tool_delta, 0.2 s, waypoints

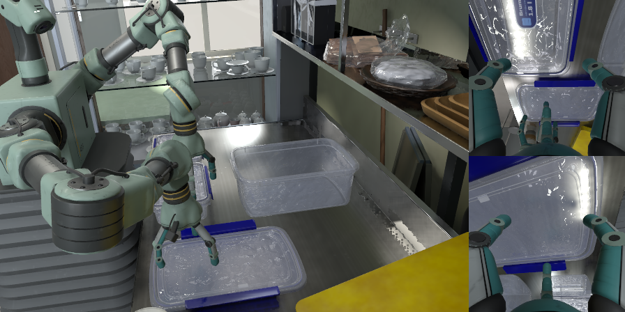R -134 588 737, 8 100 4, -82 5 57, 124, tips 0 -70 147, 61 35 147, -60 35 146. L -144 520 935, 0 100 -2, 79 1 62, 124, tips 0 70 147, 61 -35 147, -60 -35 146. Base. Camera 645, -2 43 90, 100 5 0

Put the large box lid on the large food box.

R524449492496503489501t500500500i500500500m500500500 L459491505500500500501t500500500i500500500m500500500 B500500500
